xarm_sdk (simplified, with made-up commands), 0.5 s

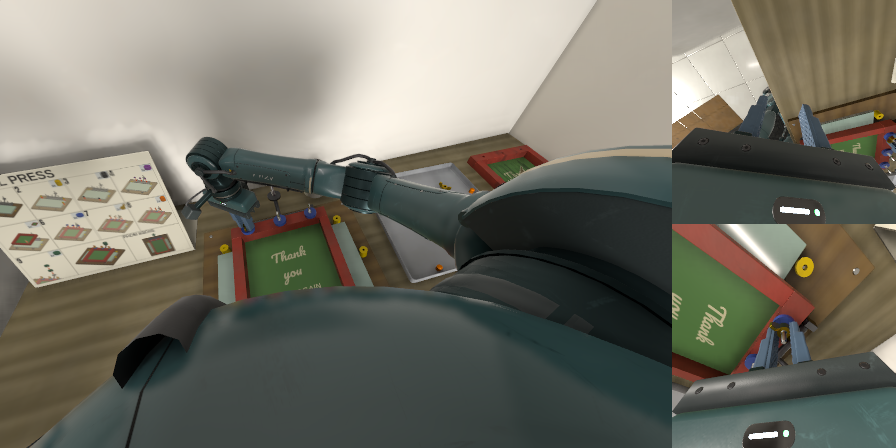R 521 -16 891, 0 -1 -100, 80 60 0, 17. L 318 351 1036, -1 0 -100, 71 -71 -1, 45. Base. Head -31 53. Camera 93 -38 1365, 52 -31 -80, -51 -86 0
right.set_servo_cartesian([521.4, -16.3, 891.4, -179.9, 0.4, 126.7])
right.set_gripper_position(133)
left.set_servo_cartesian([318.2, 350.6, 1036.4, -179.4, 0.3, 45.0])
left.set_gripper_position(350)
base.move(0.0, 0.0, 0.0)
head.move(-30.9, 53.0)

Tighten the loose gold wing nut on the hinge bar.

right.set_servo_cartesian([520.3, -18.0, 890.4, -180.2, 0.3, 90.0])
right.set_gripper_position(1)
base.move(0.0, -0.1, 0.0)
